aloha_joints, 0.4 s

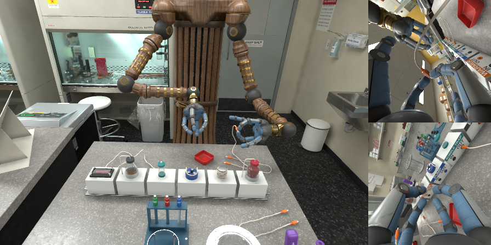R joints 43 52 -123 123 -23 -88 -72, 620 -21 211, 90 6 -44, -44 27 -86, 30, tips 0 -25 179, 25 0 179, 0 25 179, -25 0 179. L joints 60 21 -51 77 107 -95 -79, 639 199 231, 11 -99 1, -17 -3 -98, 7, tips 0 13 162, 116 0 177, 0 -13 162, -115 0 177. Torso joints 491. Base. Camera 1657 -65 812, -88 -2 -47, -3 100 2
[1.055, 0.372, -0.891, 1.352, 1.871, -1.651, -1.379, 0.03, 0.000, 0.013, 0.162, 0.116, 0.000, 0.177, 0.000, -0.013, 0.162, -0.115, 0.000, 0.177, 0.757, 0.914, -2.149, 2.154, -0.396, -1.539, -1.256, 0.15, 0.000, -0.025, 0.179, 0.025, 0.000, 0.179, 0.000, 0.025, 0.179, -0.025, 0.000, 0.179, 0.491, 0.000, 0.000, 0.000]

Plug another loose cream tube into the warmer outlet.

[1.051, 0.308, -0.882, 1.356, 1.907, -1.661, -1.377, 0.00, 0.000, 0.006, 0.156, 0.116, 0.000, 0.177, 0.000, -0.002, 0.153, -0.115, 0.000, 0.177, 0.753, 0.914, -2.146, 2.158, -0.396, -1.523, -1.250, 0.15, 0.000, -0.025, 0.179, 0.025, 0.000, 0.179, 0.000, 0.025, 0.179, -0.025, 0.000, 0.179, 0.491, 0.000, 0.000, 0.000]
